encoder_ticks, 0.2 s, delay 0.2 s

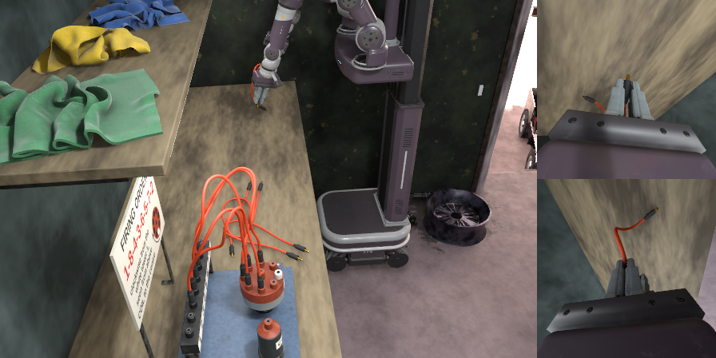R joints -30 18 19 117 -94 14 35, 450 -25 1075, 50 1 -87, -87 7 -49, 6. L joints -12 30 33 97 -5 0 -55, 489 99 967, 33 -7 -94, 90 32 29, 14. Torso joints 819. Base. Camera 444 1864 1831, 1 -81 -58, -100 3 -6
1705,2256,2262,3384,973,2206,2452,6,1913,2391,2421,3155,1986,2046,1428,14,819,0,0,2048

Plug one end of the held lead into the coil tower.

1706,2256,2238,3402,998,2205,2425,40,1933,2274,2453,3097,2275,2236,1098,0,815,0,0,2048
